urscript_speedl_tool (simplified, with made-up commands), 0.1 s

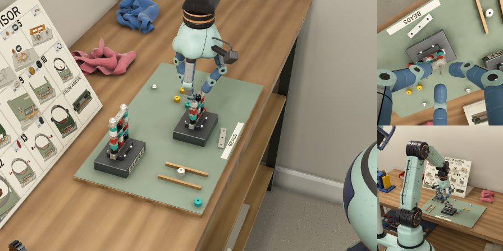R 39 673 974, 0 100 0, -98 0 -21, 27, tips 0 -21 146, 18 11 146, -18 11 146. Base. Camera 815, 2 62 78, 100 -4 0

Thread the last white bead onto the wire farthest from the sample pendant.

speedl(in_tool([0.129, 0.058, 0.036, 0.04, -0.01, -0.55]), a=5)
rq_move(207)
set_thumb([0.000, 0.000, 0.000])
set_index([0.000, 0.000, 0.000])
set_middle([0.000, 0.000, 0.000])
set_base([0.000, 0.000, 0.00])
